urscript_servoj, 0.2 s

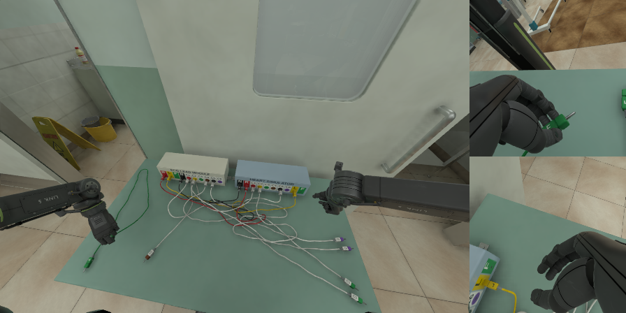R joints 102 70 -130 127 -126 70 4, 433 -309 172, 48 35 -80, -22 -84 -50, 19, tips 13 23 104, 20 55 106, 5 55 105, -8 34 55, -18 33 50. L joints 79 71 -121 78 -63 79 39, 325 465 74, -4 10 -99, 76 65 4, 8, tips 12 -29 104, 20 -49 105, 5 -49 105, -9 -35 47, -18 -35 43. Torso joints 802. Base. Camera 134 1 694, 70 0 -71, 1 -100 0
servoj([1.7765, 1.2300, -2.2634, 2.2133, -2.1948, 1.2161, 0.0629]) # right
rq_move(194) # right
set_thumb([0.013, 0.023, 0.104]) # right
set_index([0.020, 0.055, 0.106]) # right
set_middle([0.005, 0.055, 0.105]) # right
set_ring([-0.008, 0.034, 0.055]) # right
set_little([-0.018, 0.033, 0.050]) # right
servoj([1.3734, 1.2389, -2.1072, 1.3548, -1.0954, 1.3730, 0.6749]) # left
rq_move(230) # left
set_thumb([0.012, -0.029, 0.104]) # left
set_index([0.020, -0.049, 0.105]) # left
set_middle([0.005, -0.049, 0.105]) # left
set_ring([-0.009, -0.035, 0.047]) # left
set_little([-0.018, -0.035, 0.043]) # left
set_torso([0.802])
set_base([0.000, 0.000, 0.0000])

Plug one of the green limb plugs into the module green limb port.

set_thumb([0.012, 0.023, 0.104]) # right
set_middle([0.006, 0.056, 0.105]) # right
set_little([-0.018, 0.033, 0.049]) # right
servoj([1.3916, 1.1805, -2.1093, 1.3841, -1.1975, 1.4024, 0.5857]) # left
rq_move(255) # left
set_thumb([0.012, -0.046, 0.097]) # left
set_index([0.018, -0.042, 0.103]) # left
set_middle([0.005, -0.040, 0.101]) # left
set_little([-0.018, -0.036, 0.043]) # left
set_base([0.000, 0.000, -0.0005])
